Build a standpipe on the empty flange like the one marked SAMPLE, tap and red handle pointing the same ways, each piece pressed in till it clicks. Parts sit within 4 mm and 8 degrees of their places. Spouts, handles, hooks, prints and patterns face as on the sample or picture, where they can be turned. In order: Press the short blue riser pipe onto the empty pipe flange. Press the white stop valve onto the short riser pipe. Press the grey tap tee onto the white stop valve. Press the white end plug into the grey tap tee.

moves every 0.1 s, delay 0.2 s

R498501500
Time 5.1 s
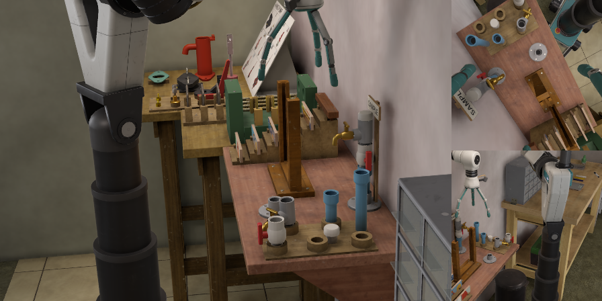C521 R538609653499600501443499582175t500404700i583548700m417548700e550502575

hold
R500500499 B500502500
R502500497 B500505500
R504500495 B499507500
R505500494 B499509500
R506500492 B499511500
R508500490 B499513500
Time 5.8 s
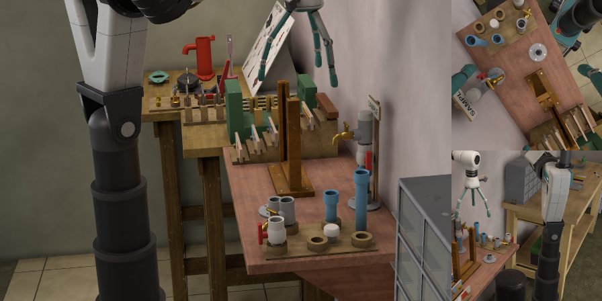C521 R538609653499600501443499582175t500404700i583548700m417548700e549503575

R510501488 B498514500
R511500487 B498515500
R512500485 B498516500
R513500484 B498517501
R515501484e497518460 B499518502
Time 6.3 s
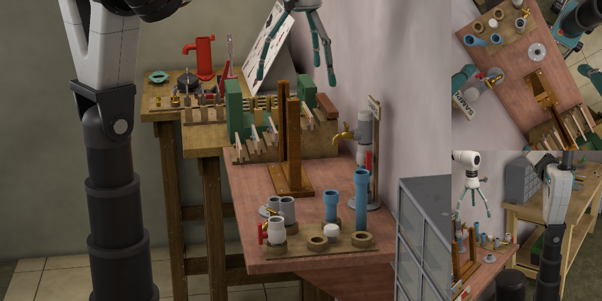C521 R537609654499600501443499582175t500404700i583548700m417548700e544504575

R515502486e496518461 B499518502
R517503488e496518462 B499517501
R517503487 B499515500
R515502485 B499512499
R513502486 B498510499
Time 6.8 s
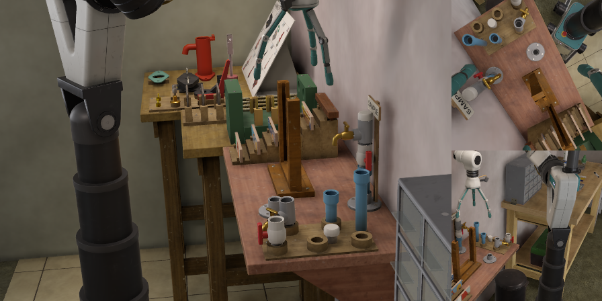C521 R536608655499600501443499582175t500404700i583548700m417548700e538507574

R512502489 B498509499
R509502491 B499508499
R507501495 B499506500
R505501498 B499505500
hold
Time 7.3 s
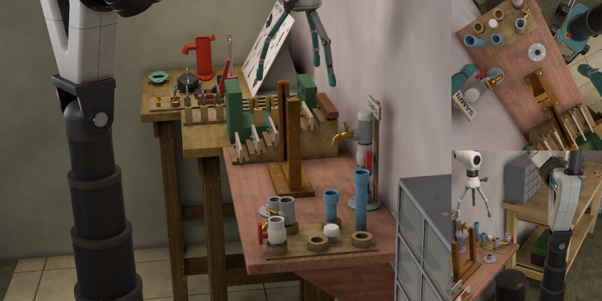C521 R537608653499600501443498582175t500404700i583548700m417548700e533510571

hold
hold
hold
hold
hold
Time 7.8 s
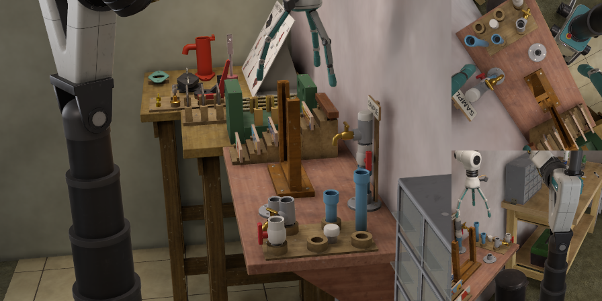C521 R537608653499600501443499582175t500404700i583548700m417548700e532510571

hold
R502500494t500505500i496498500m504498500
R505499484t500510500i491495500m509495500
R509501468500501500500t500512500i490494500m510494500
R513506455500503500500t500511500i491494500m509494500
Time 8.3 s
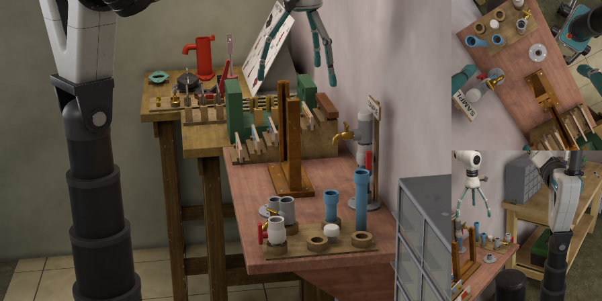C521 R538608652499600501443499582173t500407700i581547700m419547700e532510570

R515517446499504500500t500511500i491495500m509495500
R516529443499505500500t500511500i490495500m510495500e474551435
R515542447499506500500t500511500i490495500m510495500e475555443
R513552453499506500500t500511500i490494500m510494500e476555451
R511561462499506500500t500511500i491494500m509494500e480547463
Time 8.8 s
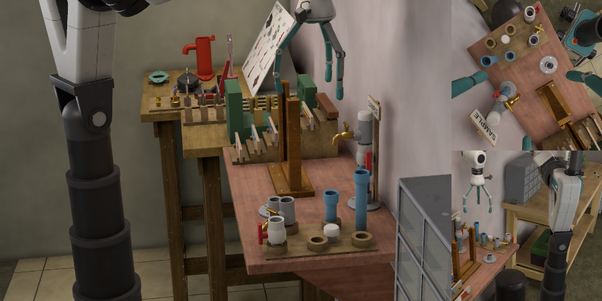C521 R542612636499600501446499584139t500425700i566538700m434538700e526519553

R509566470498506499500t500511500i490494500m510494500e486539475
R507570478498507499500t500511500i490494500m510494500
R505572484499506499500t500511500i490494500m510494500e500516498
R504570490499505500500t500511500i490494500m510494500e507505507
R502565494500504500500t500512500i490494500m510494500e513496517
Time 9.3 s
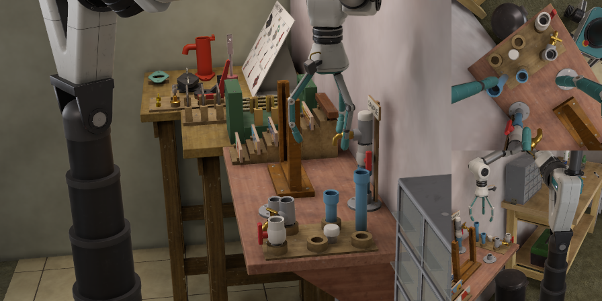C521 R547637619499600500454500589099t500444700i549528700m451528700e521534542

R502554497t500511500i490494500m510494500e513497518
R501541499t500511498i486492498m514492498e510497514
R501525500t500501500i499500500m501500500
R501513501t500505499i494497499m506497499
Rt500498501i503502501m497502501
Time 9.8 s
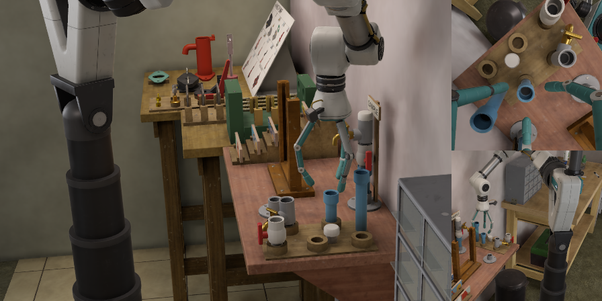C521 R547659616499600500458500591061t500462699i532518699m468518699e528531552

hold
R500501502
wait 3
R500501503
R501502503
hold
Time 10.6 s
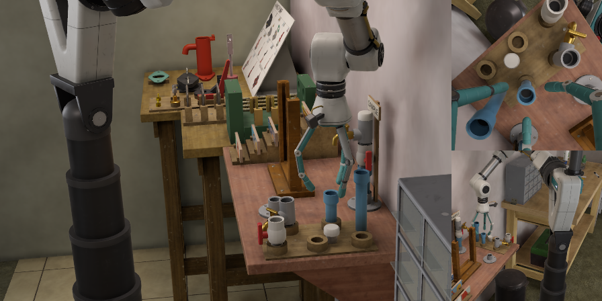C521 R548661616499600500458500591065t500461700i534520700m466520700e529531554

hold
hold
R500501502
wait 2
R500507501499500499500t500506500i495497500m505497500
R500512501t500511500i490494500m510494500e501501502
R500515500t500512500i489494500m511494500e503499506
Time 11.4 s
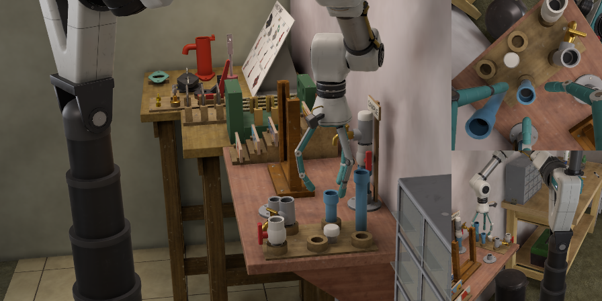C521 R548661617499600500458500591065t500461700i534520700m466520700e530531554

R500515501t500512500i489494500m511494500e503499506
R500511501t500504499i495497499m505497499
Rt500518494i478487492m522487492
R500504501t500504500i497498500m503498500
Rt500500501i499499500m501499500
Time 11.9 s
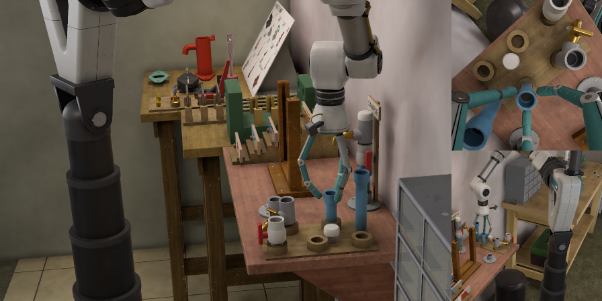C521 R548665616500600499458501591036t500476700i521512700m479512700e532529559

Rt500516495i478487492m522487492
Rt500533486i458476478m542475478
R501499502t500541480i450471469m551471469
R501494502t500539482
R500484502m550470469
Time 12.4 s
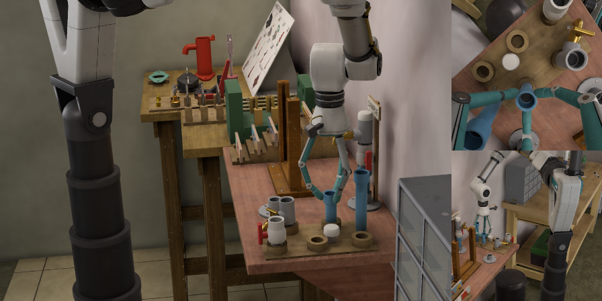C521 R548666616500600500458501591025t500481698i516510698m484510698e532529560

R499476502t500536484i450470469
R494473506500497500500
R487474513500493500500
R475479525500483500500
R464485536499472500500
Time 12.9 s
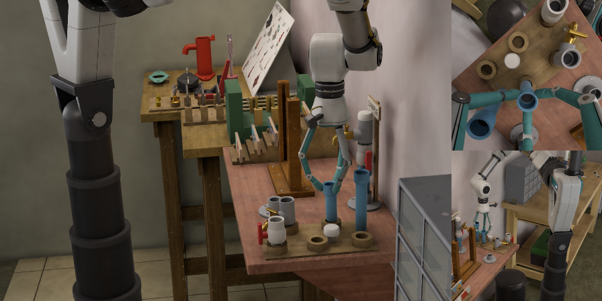C521 R547660616500600500458500591024t500482697i516510698m484511698e530527556

R455492545500463501500
R450498549500458501500
R450504548501460502500
R453508544501465501500
R462510535501476501500
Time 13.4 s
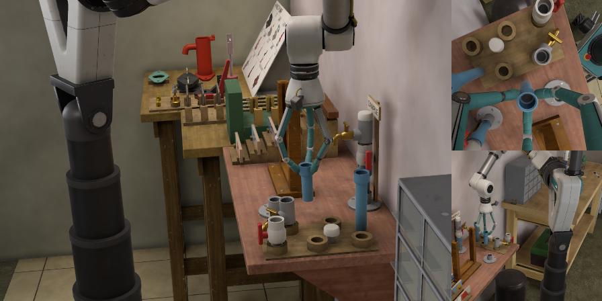C521 R534654629500600500429500570024t500482697i516510698m484511698e534521567

R473511525
R484509515500494501500
hold
hold
hold
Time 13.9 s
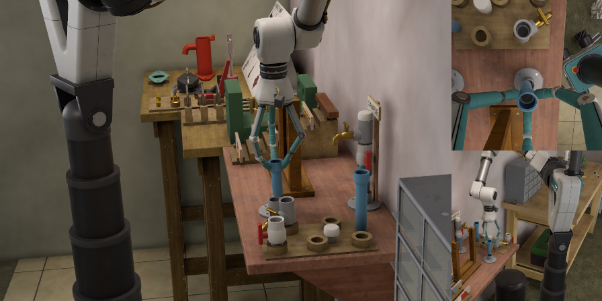C521 R520657642499600500410499543024t500482697i516510698m484511698e540520587

hold
R500502501i450470468m550470468
R501503501501500501500
R501505501501500502500
R502505501
R501506501500500502500
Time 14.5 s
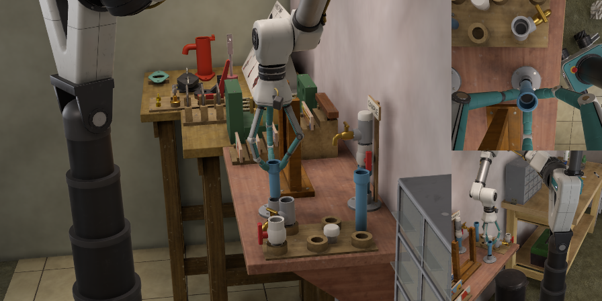C521 R519658642499600500409499542024t500482697i516510698m484511698e540521587

R501507501
R500509502
R500509502
R500509502
R500509502
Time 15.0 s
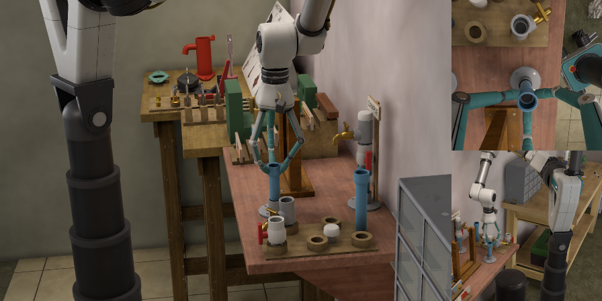C521 R519660642496600501410496542024t500482697i516510698m484511698e540522587

R500509501
R500509501
R500509502
R500509502t500535485i449471468m551470468
R500509502
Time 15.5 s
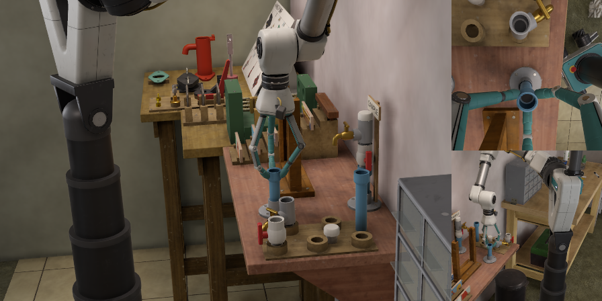C521 R519663642496600501410496543024t500482697i516510698m484511698e541524588

R500509501e500501495
R501511501e500500501
R501513501e500500505
R501516501t500538483i451470470m549470470e501500507
R501517500e501500509
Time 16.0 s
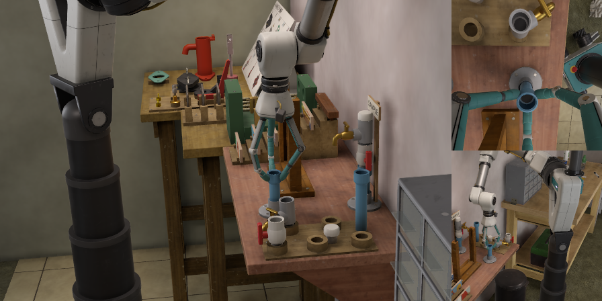C521 R519664643496600502409496542024t500482697i515511698m484511698e542524590

R501519501e502501511
R501502501e498503483
R501501501
hold
hold
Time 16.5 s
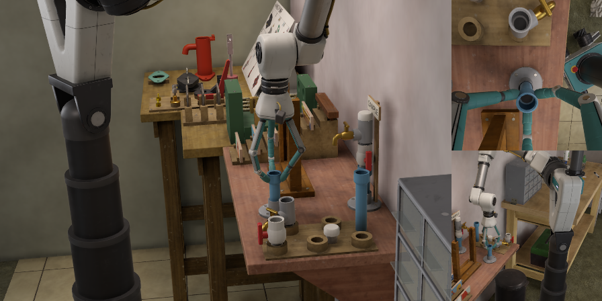C521 R519665643497600502410496542024t500482696i516510697m484510697e542522595

hold
hold
R500502501
hold
hold
hold
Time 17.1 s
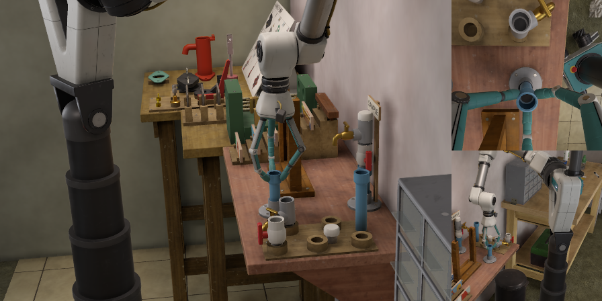C521 R519664642496600501410496542024t500482696i516510698m484510698e542523592

R501501501t500520493i473484488m527484488
R501500501t500501500i500500501m500500501
R501498501t500499500i501500500m499500500
R500496501t500498500i501500500m499500500
R500490501t500498499i501500499m499500499
R500483500t500498500i501500499m499500499
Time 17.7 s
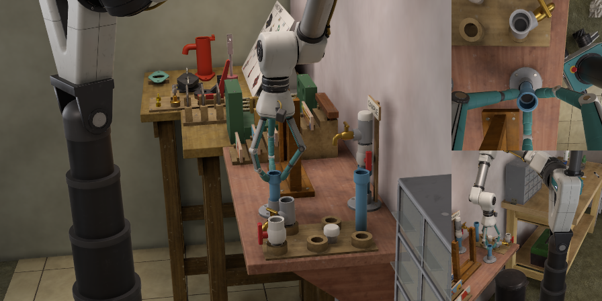C521 R519664642496600501410496542029t500480697i518512699m482512699e541523592

R499479493500499500500t500490501i510505500m491505500
R499479483500496500500t500483503i515508501m485508501
R498485466500488499500
R498491451500479499500
R496498439500470498500
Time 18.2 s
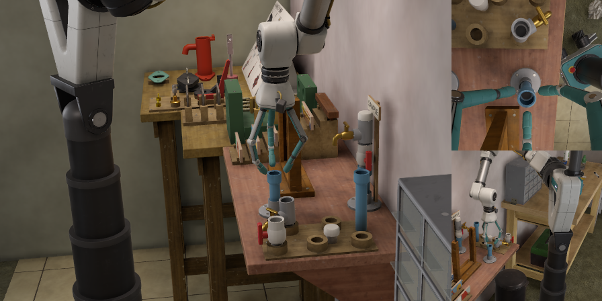C521 R519659641496600501409496542042t500473697i524514698m477514698e539518586

R495503433500465498500t500499500e465499421
R494508431499462498500e463496430
R494512432499463498500e466488449
R494517436498466498500e473485466
R495519441498472498500e481483481
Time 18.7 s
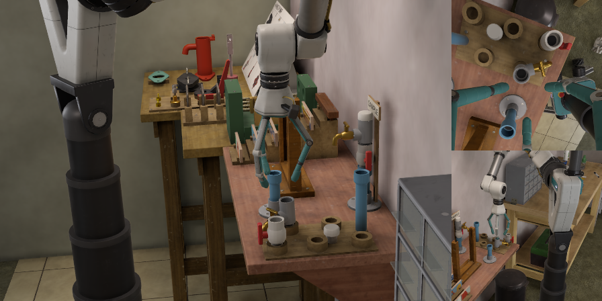C521 R519656617498600502400498506065t500461699i533520699m466520699e529516561

R496520455498481499500
R498519469
R499514484499496500500
hold
hold
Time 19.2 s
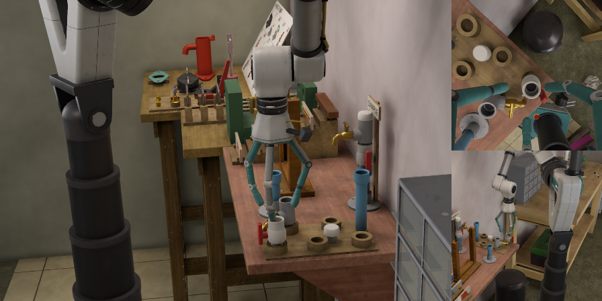C521 R517662595500600500404500471065t500461699i533520699m466520699e522513552

hold
R499502502
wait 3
R498503503
hold
hold
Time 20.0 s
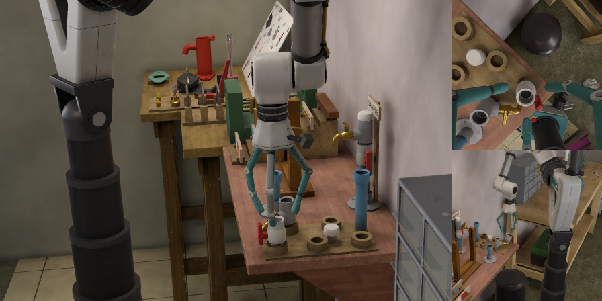C521 R517664592500600500405500470065t500461699i533520699m466520699e522514551

hold
hold
R499508504t500505500i496497500m504497500
R499513505t500511500i491494500m509494500
R499516505t500512500i490494500m510494500
R500515504t500511500i490494500m510494500
